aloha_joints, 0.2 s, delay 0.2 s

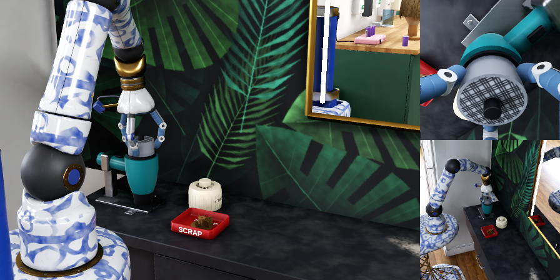R joints 11 20 27 105 -16 56 13, 495 70 1011, 5 -6 -100, 98 18 4, 59, tips 0 -36 146, 34 19 146, -33 20 146. Torso joints 541. Base. Camera -781 -666 1481, 88 38 -30, 39 -92 0
[0.194, 0.353, 0.479, 1.833, -0.282, 0.977, 0.235, 0.42, 0.000, -0.036, 0.146, 0.034, 0.019, 0.146, -0.033, 0.020, 0.146, 0.541, 0.000, 0.000, 0.000]

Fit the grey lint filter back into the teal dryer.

[0.192, 0.356, 0.478, 1.839, -0.285, 0.967, 0.239, 0.31, 0.000, -0.026, 0.143, 0.019, 0.012, 0.142, -0.018, 0.011, 0.141, 0.541, 0.000, 0.000, 0.000]
